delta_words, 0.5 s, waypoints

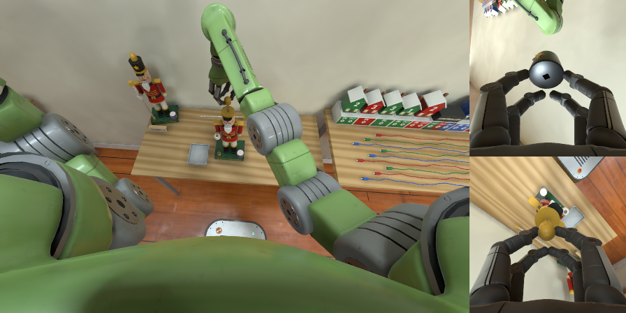R -39 512 494, 0 100 0, -78 0 -62, 20, tips 18 -19 146, 18 17 146, -18 7 143, -18 -6 143. L -200 62 354, 67 30 68, -74 20 64, 52, tips 18 31 147, 18 -36 147, -18 -11 142, -18 11 142. Base. Camera 939, 0 90 43, 100 0 0

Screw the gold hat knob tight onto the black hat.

R left 6 near 9 ccw 35 close 14t500510496i500484494m500496498r500505498 L near 1 tipaway 0 close 15t500487497i503520496m500501500r500501499 B501500500
